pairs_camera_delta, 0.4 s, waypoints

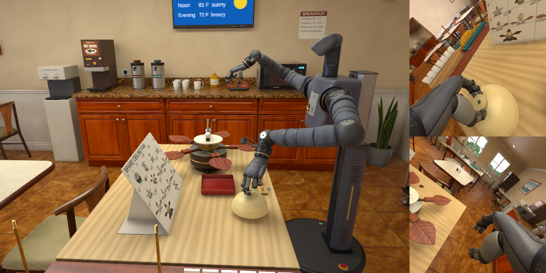R 185 -339 1833, -16 93 33, -99 -17 1, 41, tips 15 19 125, 24 75 125, 6 75 125, -10 40 66, -22 39 60. L 186 217 1154, 1 95 31, 60 -26 76, 31, tips 15 -23 124, 24 -68 125, 7 -70 125, -10 -41 58, -21 -40 53. Base. Camera 1437, -1 -95 -32

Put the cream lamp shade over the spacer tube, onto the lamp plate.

R: position x=+0 y=+0 z=+0 grip=-1 thumb thumb_x=+0 thumb_y=+0 thumb_z=+0 index index_x=+1 index_y=-1 index_z=+0 middle middle_x=+0 middle_y=+0 middle_z=+0 ring ring_x=+0 ring_y=+0 ring_z=+0 little little_x=+0 little_y=+0 little_z=+0 | L: position x=-1 y=-101 z=-34 rotation rx=+0.2 ry=+12.6 rz=+4.3 grip=-15 thumb thumb_x=+3 thumb_y=-30 thumb_z=-9 index index_x=-3 index_y=+14 index_z=-4 middle middle_x=-1 middle_y=+15 middle_z=-5 ring ring_x=+0 ring_y=+0 ring_z=-1 little little_x=+0 little_y=-1 little_z=-1 | base forward=+0 left=+0 turn_left=+0.0
